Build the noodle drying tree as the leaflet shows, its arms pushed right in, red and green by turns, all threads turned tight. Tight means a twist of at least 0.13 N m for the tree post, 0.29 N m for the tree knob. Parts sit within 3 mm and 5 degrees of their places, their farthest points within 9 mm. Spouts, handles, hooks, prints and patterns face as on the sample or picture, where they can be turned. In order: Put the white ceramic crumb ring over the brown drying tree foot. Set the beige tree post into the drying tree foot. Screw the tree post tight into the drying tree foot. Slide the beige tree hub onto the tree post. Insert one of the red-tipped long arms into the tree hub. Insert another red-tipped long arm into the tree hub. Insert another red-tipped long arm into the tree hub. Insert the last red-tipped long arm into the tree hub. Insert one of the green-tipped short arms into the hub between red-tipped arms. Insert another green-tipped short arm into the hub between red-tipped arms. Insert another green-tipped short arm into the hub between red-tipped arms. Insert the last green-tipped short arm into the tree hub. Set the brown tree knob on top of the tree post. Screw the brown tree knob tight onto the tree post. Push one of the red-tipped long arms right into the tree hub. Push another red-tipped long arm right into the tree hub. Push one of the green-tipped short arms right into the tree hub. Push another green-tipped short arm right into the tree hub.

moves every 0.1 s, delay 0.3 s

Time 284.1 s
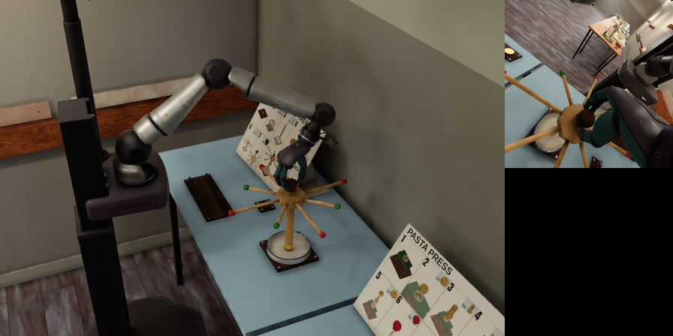C533 R533759634501600500418501442044t515517624i524576626m506575626r490542557l478541552e472681674

R499499500499431500500r500500504l500500503
R499500500499431500500i500499500m501499500r500500502l500500502
R499500500499431500500
R498500500500430500500r500500502
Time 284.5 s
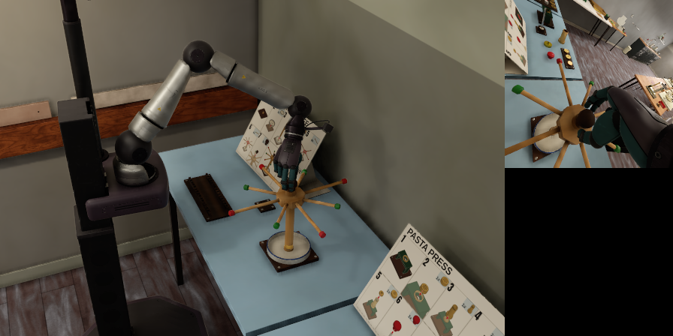C533 R533759634500600500474500403044t515517624i524577625m506576625r490541563l478540556e461671678

R498500500500432500500r500500502l501500501
R498499500500441500500r500499501
R499499500500451499500r500499501
R499499500500458499500l500499501
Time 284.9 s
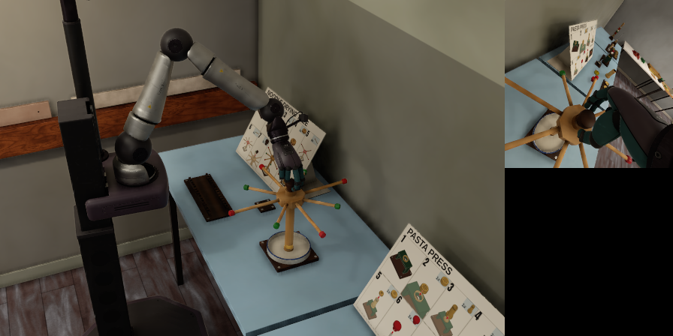C533 R533759634499600500561501421043t515517624i524576625m507576625r490541565l478540558e443656667

R499499499500462499500
R499498498500465499500e493496452
R499498498500467500500
R499498499500468500500e496502452
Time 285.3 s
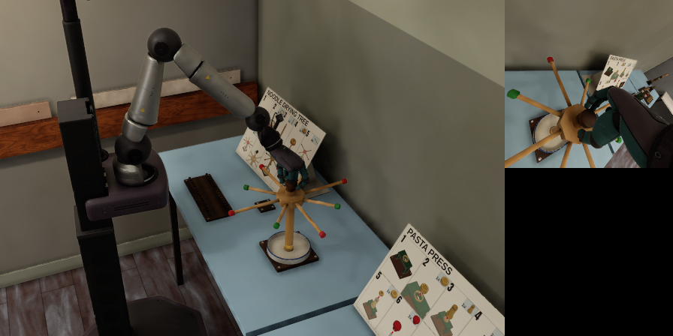C533 R533759635499600500593501464043t515517624i524576625m507576625r490540566l479539559e438652651

R499499499500468500500
R499499499501464500500e498509448
R500499499501460500500
R500498500501456499500
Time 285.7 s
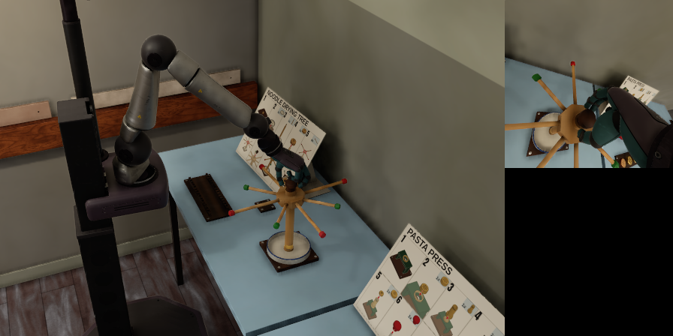C533 R533759634499600499600501501043t515517624i524576625m507576625r490540566l479539559e437652635

R500498500501448499500
R499498500501440499500
R499499499501434500500
R499500498501432500500
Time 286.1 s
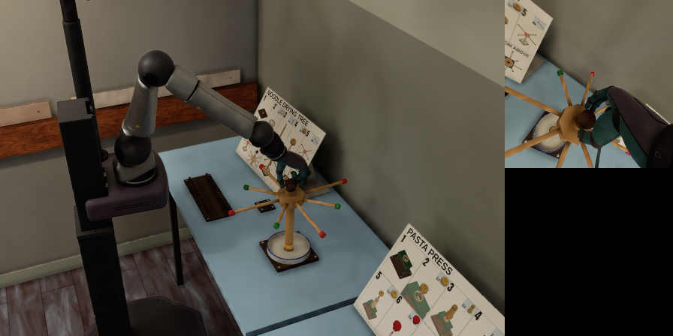C533 R533759634500600499587501549043t515517624i524576625m507576625r490540566l479539559e438658616

R499501499500431501500
R499501499500431501500
R498501500499431501500
R498501500499431501500
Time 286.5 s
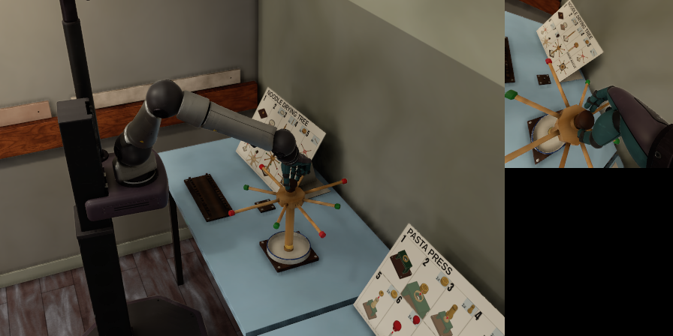C533 R533758634501600500527500596043t515517624i524576625m507575625r490540566l479539559e448673599

R498501500499431501500
R498501501499433501500
R498501501499451502500
hold
